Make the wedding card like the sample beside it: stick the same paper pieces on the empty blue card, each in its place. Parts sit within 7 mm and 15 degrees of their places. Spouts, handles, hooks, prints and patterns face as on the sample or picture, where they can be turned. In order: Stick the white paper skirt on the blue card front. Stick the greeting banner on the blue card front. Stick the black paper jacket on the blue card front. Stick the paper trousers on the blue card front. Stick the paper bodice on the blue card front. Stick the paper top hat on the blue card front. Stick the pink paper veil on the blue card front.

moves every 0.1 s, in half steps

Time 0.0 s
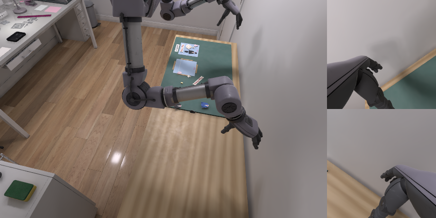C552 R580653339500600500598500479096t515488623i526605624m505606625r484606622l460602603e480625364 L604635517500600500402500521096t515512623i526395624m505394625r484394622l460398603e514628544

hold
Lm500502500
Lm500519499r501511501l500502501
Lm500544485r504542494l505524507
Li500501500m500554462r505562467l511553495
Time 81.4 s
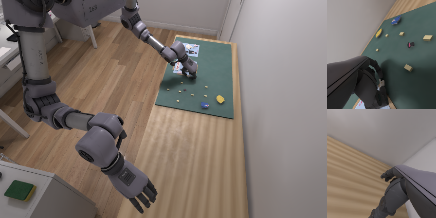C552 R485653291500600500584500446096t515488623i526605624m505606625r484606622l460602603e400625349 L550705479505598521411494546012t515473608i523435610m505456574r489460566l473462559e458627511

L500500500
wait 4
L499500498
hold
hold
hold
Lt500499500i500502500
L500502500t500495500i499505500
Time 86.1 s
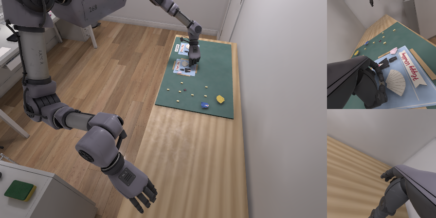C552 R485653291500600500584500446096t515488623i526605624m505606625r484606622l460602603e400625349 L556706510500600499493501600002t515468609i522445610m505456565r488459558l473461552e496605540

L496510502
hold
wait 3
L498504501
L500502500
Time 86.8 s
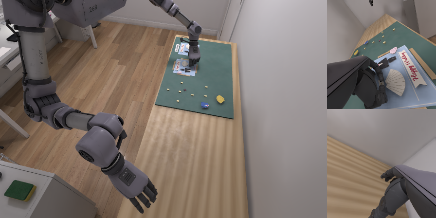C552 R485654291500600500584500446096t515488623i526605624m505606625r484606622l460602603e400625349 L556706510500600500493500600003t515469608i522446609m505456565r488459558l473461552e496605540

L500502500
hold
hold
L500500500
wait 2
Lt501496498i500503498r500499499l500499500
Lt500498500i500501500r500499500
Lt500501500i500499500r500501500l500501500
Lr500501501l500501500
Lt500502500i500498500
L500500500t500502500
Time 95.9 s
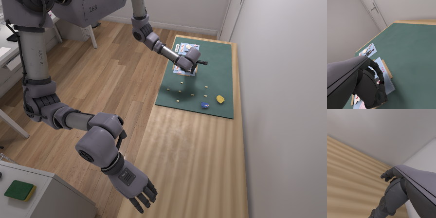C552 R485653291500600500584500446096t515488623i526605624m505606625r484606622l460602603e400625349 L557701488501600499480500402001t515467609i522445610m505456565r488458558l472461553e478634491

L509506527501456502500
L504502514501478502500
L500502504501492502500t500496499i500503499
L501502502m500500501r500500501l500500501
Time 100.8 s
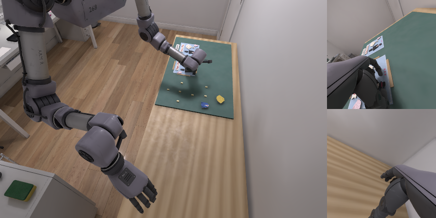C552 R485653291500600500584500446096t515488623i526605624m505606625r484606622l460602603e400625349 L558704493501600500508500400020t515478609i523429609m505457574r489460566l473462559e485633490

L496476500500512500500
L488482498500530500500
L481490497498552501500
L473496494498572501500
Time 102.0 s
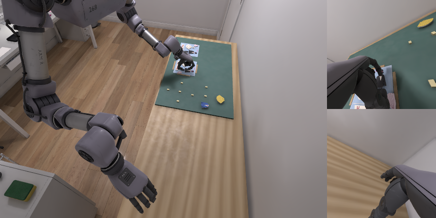C552 R485654291500600500584500446096t515488623i526605624m505606625r484606622l460602603e400625349 L544699490499600497402499478020t515478609i523429609m505457574r489460566l473462559e451620522

L468504496494592496500
L474504496494582496500
L479504496496566495500
L486502497497544497500
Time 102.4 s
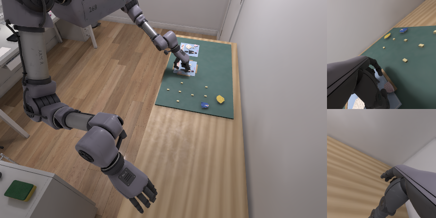C552 R485653291500600500584500446096t515488623i526605624m505606625r484606622l460602603e400625349 L538700489500600495409502542020t515478609i523429609m505457574r489460566l473462559e453612534

L493502499498522501500
L497500499498508501500
hold
hold
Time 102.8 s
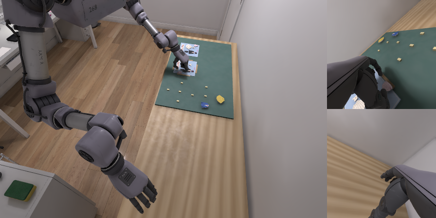C552 R485653291500600500584500446096t515488623i526605624m505606625r484606622l460602603e400625349 L536700489500600493414503551020t515478609i523429609m505457574r489460566l473462559e454610536

hold
L503512501
L503520501501502502500
L500522500
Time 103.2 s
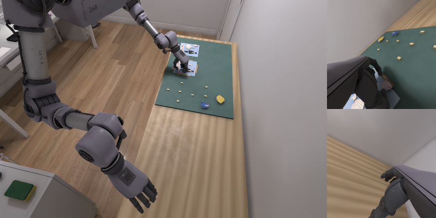C552 R485654291500600500584500446096t515488623i526605624m505606625r484606622l460602603e400625349 L537702489499600494414503552020t515478609i523429609m505457574r489460566l473462559e455612535

L500518500
L499516503
L500510500
hold
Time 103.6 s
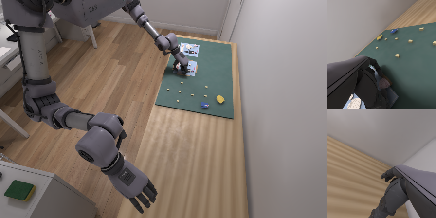C552 R485653291500600500584500446096t515488623i526605624m505606625r484606622l460602603e400625349 L537705489499600494415502552020t515478609i523429609m505457574r489460566l473462559e455613533

hold
hold
Lt500497500i500503500
L500502500t500495500i500505500
hold
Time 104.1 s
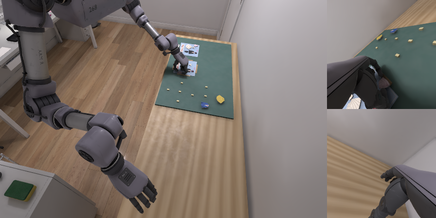C552 R485653291500600500584500446096t515488623i526605624m505606625r484606622l460602603e400625349 L537705489499600494415502552017t515476609i523432609m505457574r489460566l473462559e455613533

Li500505500
Li500505500
Lt500499500i500505500
Lt500501499i500501499
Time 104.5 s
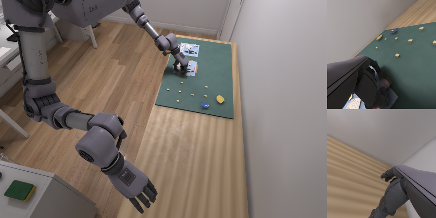C552 R485653291500600500584500446096t515488623i526605624m505606625r484606622l460602603e400625349 L537705489499600494415502552012t515474609i522437610m505457574r489460566l473462559e455613533

Lt501498498i500502498m500500498r500500499l500500499
Lt501497498i500503498m500500497r500500497l500500497
Lt501495499i500504499m500500497
L500498500t500496499m500500497r500500497l500500498
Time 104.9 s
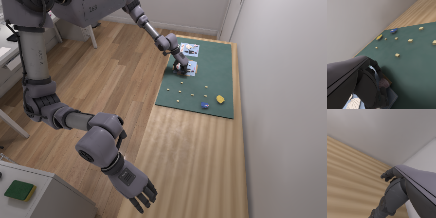C552 R485653291500600500584500446096t515488623i526605624m505606625r484606622l460602603e400625349 L537706489499600494415502552012t516474608i522437610m505457571r489460563l473462556e455613533

L500492500m500500497r500500497l500500498
L501486502m500500497l500500498
L503476501500496500500m500500497r500500497l500500498
L503470503500488500500
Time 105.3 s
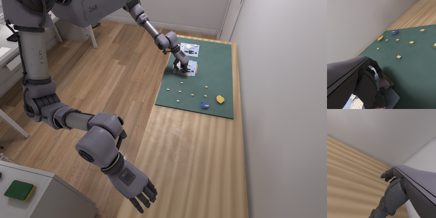C552 R485654291500600500584500446096t515488623i526605624m505606625r484606622l460602603e400625349 L537702489499600494414502550012t515474609i522437610m505457567r489460559l473462554e455612535

L508476509501470502500m500500497r500499498l500499498
L514488518501450502500
L521494524502430504500
L525496528503418503500m500499499r500499499l500499499
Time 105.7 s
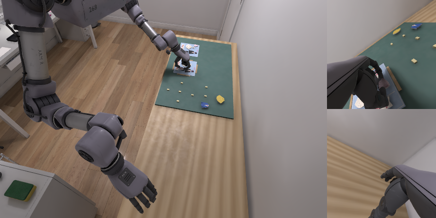C552 R485653291500600500584500446096t515488623i526605624m505606625r484606622l460602603e400625349 L540699493499600494401500514012t515474609i522437610m505456565r488459558l473461552e452612533

L527496532503412503500
L527496532503408503500
L527498532503408503500
L529498531503406503500
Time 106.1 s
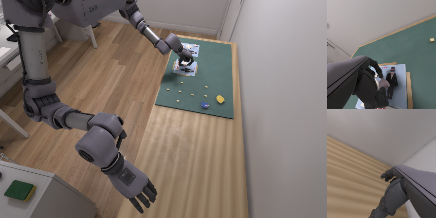C552 R485653291500600500584500446096t515488623i526605624m505606625r484606622l460602603e400625349 L546698500500600496412498453013t515474609i522437610m505456564r488458557l472461552e454619525

L527500532504408505500
L527502532504406505500
L527506532504408505500
L526506530503408503500
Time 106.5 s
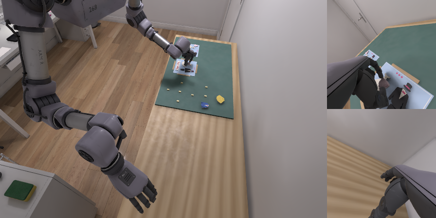C552 R485653291500600500584500446096t515488623i526605624m505606625r484606622l460602603e400625349 L551699507500600497459498409013t515474609i522437610m505456564r488458557l472461552e465626515

L527508532503410503500
L527508532503408503500
L527510532502408504500
L526510530502412504500
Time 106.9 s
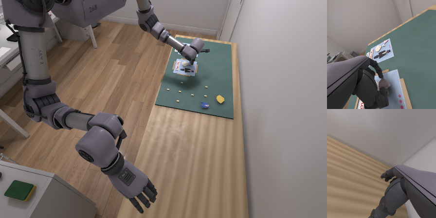C552 R485653291500600500584500446096t515488623i526605624m505606625r484606622l460602603e400625349 L557701513501600499521499402013t515474609i522437610m505456564r488458557l472461552e483628509

L523508527502422504500
L518506523503436501500
L513504514503458501500
L505502507501478502500
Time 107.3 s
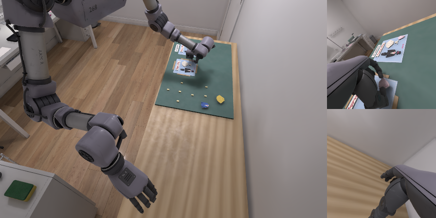C552 R485654291500600500584500446096t515488623i526605624m505606625r484606622l460602603e400625349 L560702518500600501557501418013t515474609i522437610m505456564r488458557l472461552e498626506

hold
hold
L498510501500498500500
L496520502500496500500
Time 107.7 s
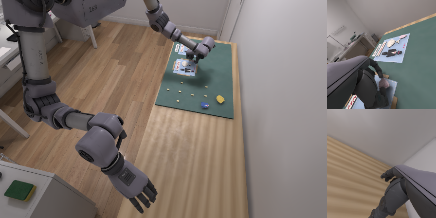C552 R485654291500600500584500446096t515488623i526605624m505606625r484606622l460602603e400625349 L560702518500600500559500420013t515474609i522437610m505456564r488458557l472461552e499626505

L498520501
L500514500
L500512500
L497514499
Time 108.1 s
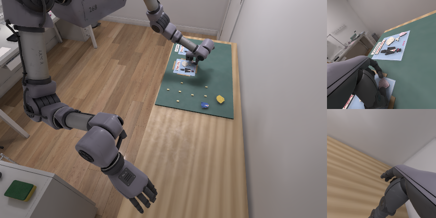C552 R485653291500600500584500446096t515488623i526605624m505606625r484606622l460602603e400625349 L560706518500600501560501420013t515474608i522437609m505456564r488458557l472461552e500626503

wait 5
L497504499
L500502500500500500500
hold
L500502500
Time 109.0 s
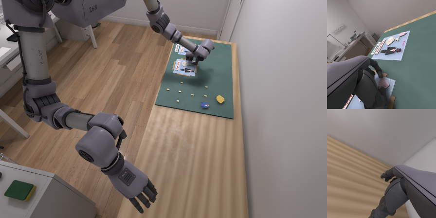C552 R485653291500600500584500446096t515488623i526605624m505606625r484606622l460602603e400625349 L560706518500600501560501420013t515474609i522437609m505456564r488458557l472461552e500627503

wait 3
L500500500
hold
hold
Lt502497499
Lt501499500i500501500
Lt500501500i500499500
hold
Lt500501500i500498500
Lt500502500
Lt500503500i500496500m500500502r500500501l500500501
Lt501506500i501493500m500501505r500501505l500501504
Lt501508500i501490500m500501507r500501505l500502505
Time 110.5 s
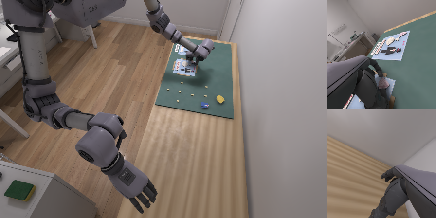C552 R485653291500600500584500446096t515488623i526605624m505606625r484606622l460602603e400625349 L560706518500600501560501420020t515478609i523432609m505456566r488458559l473461553e500626503

Lt500509504i501489503m500500506r500501505l500501505
Lt500510509i501489508m500500505r500501504l500501504
Lt500508509i501492509r500501503
Lt500509507i500491508
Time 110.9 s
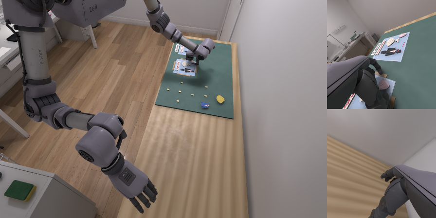C552 R485653291500600500584500446096t515488623i526605624m505606625r484606622l460602603e400625349 L560705518500600501560501420031t515486615i524422615m505457573r489460565l473463559e500626504

Lt501509505i501490506r500500501
Lt501509503i501489504
Lt501509502i501488503
Lt500510501i501487502
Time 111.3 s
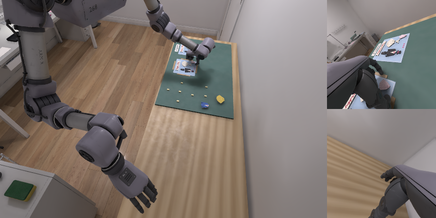C552 R485654291500600500584500446096t515488623i526605624m505606625r484606622l460602603e400625349 L561704518501600501560501420035t515488619i524421619m505457574r489460566l473463559e500626504

L493518499t501510501i501486502
L493514499t501511501i501485502
L493508499i501486501
L497498497t501510500i500496499
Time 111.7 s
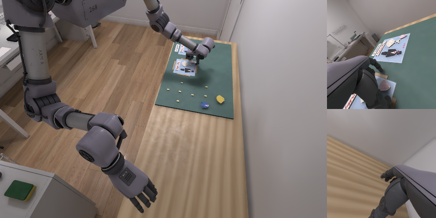C552 R485654291500600500584500446096t515488623i526605624m505606625r484606622l460602603e400625349 L560704518501600501560501420043t515491619i525409621m505457574r489460566l473463559e499626505

L504484494501502502500t500509500i499507498
L515468494501508502500i499508498
L535456491501522502500t500498499i500506499
L556446489500538500500t500493499
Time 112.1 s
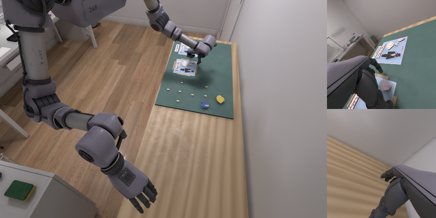C552 R485653291500600500584500446096t515488623i526605624m505606625r484606622l460602603e400625349 L562699517500600501557501418049t516500619i524414619m505457574r489460566l473463559e500626506

L581434480498552501500
L592424480500558500500t500496499
L588426482500556500500
L569440483500546500500
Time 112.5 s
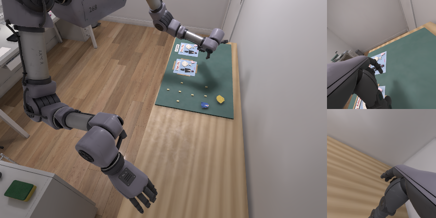C552 R485653291500600500584500446096t515488623i526605624m505606625r484606622l460602603e400625349 L580684513500600500520500402041t516492618i524415619m505457574r489460566l473463559e505624504

L544462490500530500500
L524482494499516498500
L508494499t499500500
L502498499500502500500
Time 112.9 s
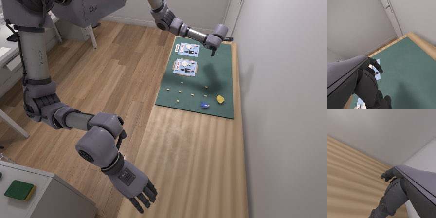C552 R485653291500600500584500446096t515488623i526605624m505606625r484606622l460602603e400625349 L586678512500600500505500400040t516492618i524415619m505457574r489460566l473463559e507623504

L500500500
hold
hold
hold
L495502498t501496495i500504495
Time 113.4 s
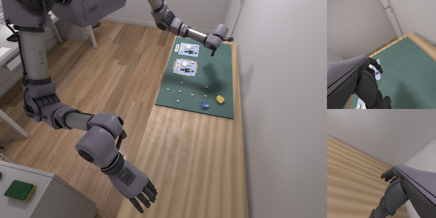C552 R485653291500600500584500446096t515488623i526605624m505606625r484606622l460602603e400625349 L586678512500600500505500400040t515491617i524416619m505457574r489460566l473463559e508623504

L486506493t501495493i500505493
L465514485500502500500t500495493i500505493
L441524475500504500500t500498498i500501500
L420536465500506500500t500496499i500504499m500500499r500500499l500500499
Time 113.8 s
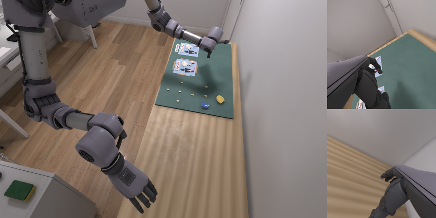C552 R485653291500600500584500446096t515488623i526605624m505606625r484606622l460602603e400625349 L578682508500600500503500400032t516486611i524421613m505457574r489460566l473463559e502625505

L404548459500508500500t500499498i500501498m500500501r500500501l500500501
L398558455500508500500t500499500i500501500m500500501r500500501l500499500
L399566457500506500500t500497499i500502499m500500498r500500498l500499498
L409566461498506501500t500500499i500500498m500499500r500500499l500500501
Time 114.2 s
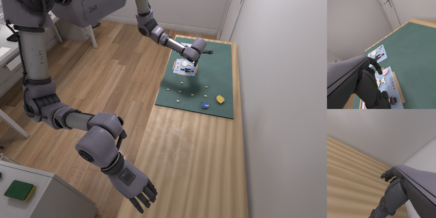C552 R485653291500600500584500446096t515488623i526605624m505606625r484606622l460602603e400625349 L557694499500600501498501400027t516483609i523424611m505457573r489460565l473462558e483631501

L427556468t500499499i500500499m500499500l500501500
L455538480500504500500i500500499m500500501r500500501l500500501
L476520489t500501500i500499500r500500501
L492506497
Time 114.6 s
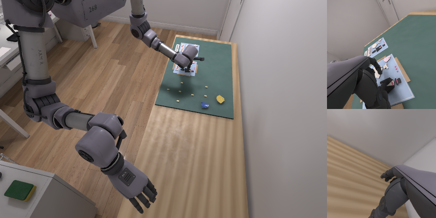C552 R485653291500600500584500446096t515488623i526605624m505606625r484606622l460602603e400625349 L549700496500600500495500400028t516483609i524424610m505456574r489460566l473462559e473633497

Li500499500
L500500500
hold
L500502500
L500510500
L502520499
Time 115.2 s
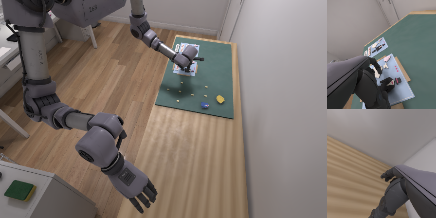C552 R485653291500600500584500446096t515488623i526605624m505606625r484606622l460602603e400625349 L548701496500600500496500400029t516484609i524423610m505456574r489460566l473462559e472633496

L502522499
L502520499
L500514500
L500510500
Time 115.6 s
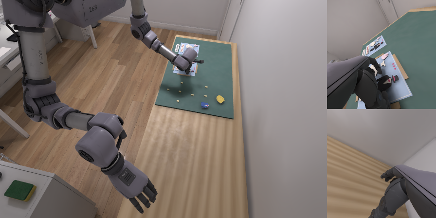C552 R485653291500600500584500446096t515488623i526605624m505606625r484606622l460602603e400625349 L549705495500600500496500400029t516484609i524423610m505456574r489460566l473462559e473633495

hold
hold
hold
Lt500494500i500504500
Lt500493500i500505500
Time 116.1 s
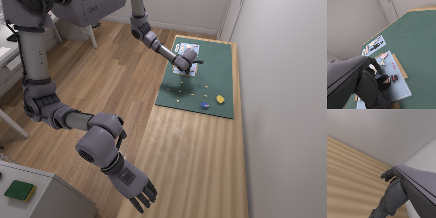C552 R485653291500600500584500446096t515488623i526605624m505606625r484606622l460602603e400625349 L549706495500600500496500400028t516483609i524424610m505456574r489460566l473462559e474633495

L500502500i500505500
Li500505500
Li500505500
Lt500501500i500501500
Lt500500499i500502499r500500499l500500499
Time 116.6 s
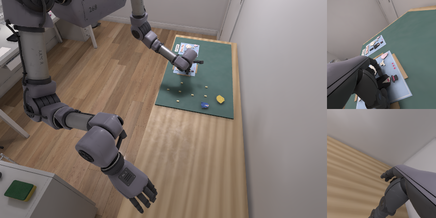C552 R485654291500600500584500446096t515488623i526605624m505606625r484606622l460602603e400625349 L549706496500600500496500400020t516478609i523430610m505456574r489460566l473462559e474633495

Lt500498498i500503498m500500497r500500497l500500497
Lt500498499
Lt500496499i499505499m500500497r500500497l500500498
Lm500500497r500500497l500500498
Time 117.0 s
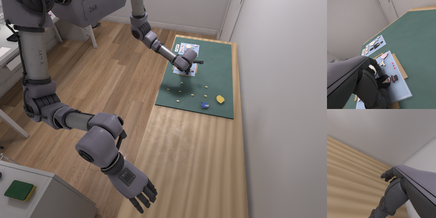C552 R485653291500600500584500446096t515488623i526605624m505606625r484606622l460602603e400625349 L549706495500600500496500400020t515478608i523431609m505456571r489460563l473462557e474633495

Lm500500497l500500498
Lm500500497r500500497l500500498
Lm500500497l500499498
hold
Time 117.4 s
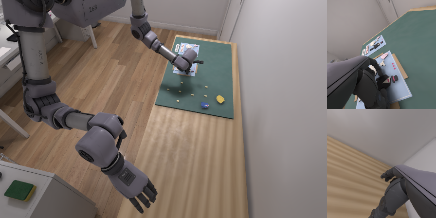C552 R485653291500600500584500446096t515488623i526605624m505606625r484606622l460602603e400625349 L549706495500600500496500400020t515478609i523431610m505456567r489460559l473462554e474633495

Lm500499498r500499499l500499498
hold
L500500500
L500498500m500500499r500499499
L500496500
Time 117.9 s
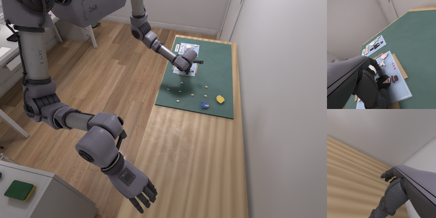C552 R485653291500600500584500446096t515488623i526605624m505606625r484606622l460602603e400625349 L549706495500600500496500400020t515478609i523431610m505455565r488458558l472461552e474633495

hold
hold
hold
L499500498500496500500
L500500496500492500500
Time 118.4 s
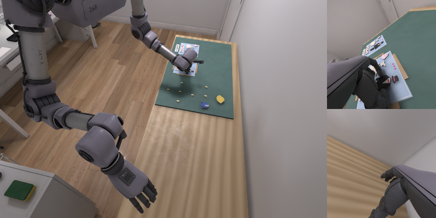C552 R485654291500600500584500446096t515488623i526605624m505606625r484606622l460602603e400625349 L549705495500600500497500400020t515478609i523431610m505455564r488458557l472461552e474633495

L500506496
L499512498
L496510502
L496508500498498501500
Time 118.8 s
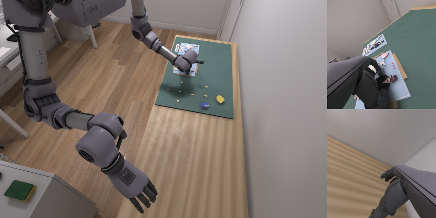C552 R485653291500600500584500446096t515488623i526605624m505606625r484606622l460602603e400625349 L549706495500600500499500400020t515478608i523431609m505455564r488458557l472461552e474633494

hold
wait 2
L496508500
L496510500
hold
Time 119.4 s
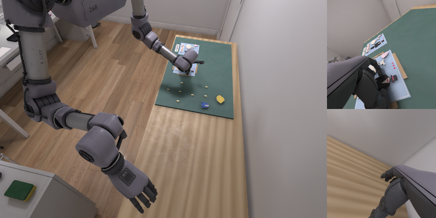C552 R485654291500600500584500446096t515488623i526605624m505606625r484606622l460602603e400625349 L549707495500600500500500400020t515478608i523431609m505455564r488458557l472461552e474633494

hold
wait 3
L498504501
L500502500
hold
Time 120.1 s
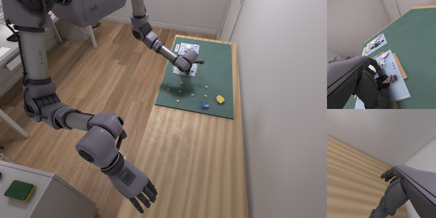C552 R485653291500600500584500446096t515488623i526605624m505606625r484606622l460602603e400625349 L549707495500600500500500400020t515478608i523431609m505455564r488458557l472461552e475633494

L500502500
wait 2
L500498500
L500494500
Lt502495499
L500496500
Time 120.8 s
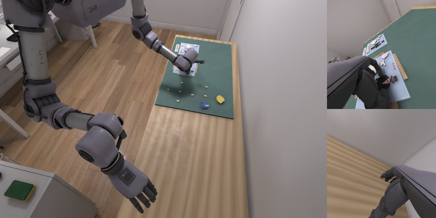C552 R485653291500600500584500446096t515488623i526605624m505606625r484606622l460602603e400625349 L549706495500600500500500400020t515478608i523431610m505455564r488458557l472461552e475633494

hold
hold
hold
L498504501
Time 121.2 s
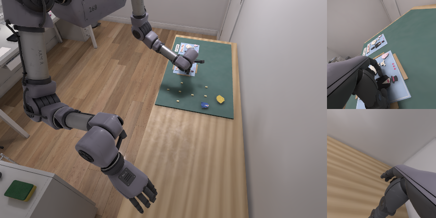C552 R485653291500600500584500446096t515488623i526605624m505606625r484606622l460602603e400625349 L549705495500600500500500400020t516478609i523431610m505455564r488458557l472461552e475633494

L497508499
L497508499
hold
hold
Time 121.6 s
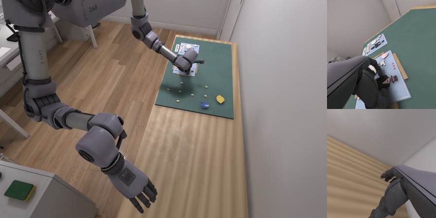C552 R485653291500600500584500446096t515488623i526605624m505606625r484606622l460602603e400625349 L549706495500600500500500400020t516478609i523431609m505455564r488458557l472461552e474633494

hold
hold
L497508499
L497510499t500492498i499507498
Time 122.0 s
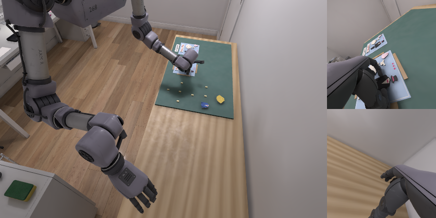C552 R485654291500600500584500446096t515488623i526605624m505606625r484606622l460602603e400625349 L549706495500600500500500400020t516478609i523431609m505455564r488458557l472461552e475633494

L496512500t500490497i499508497r500499499l500499500
L495512498i499508498m500500499l500499499
L495512498
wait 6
L496506500t500492498i499508498m500500499r500500499
